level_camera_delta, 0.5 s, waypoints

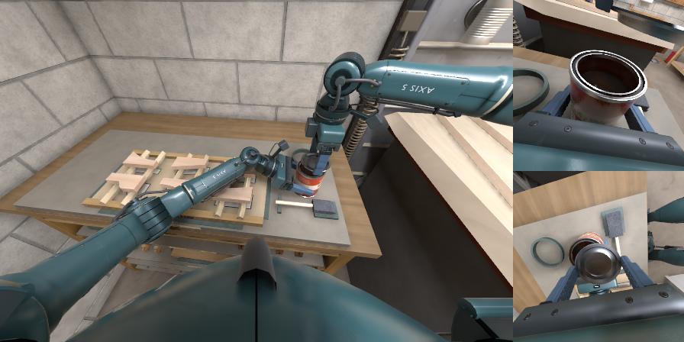R 161 310 346, 0 100 1, -12 1 -99, 79. L 169 429 371, 93 36 -11, -11 0 -99, 85. Base. Head 0 46. Camera 484, 0 72 70, 100 0 0

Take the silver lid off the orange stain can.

R501500502500500500490 L498508503499499502490 B500500500 E501500
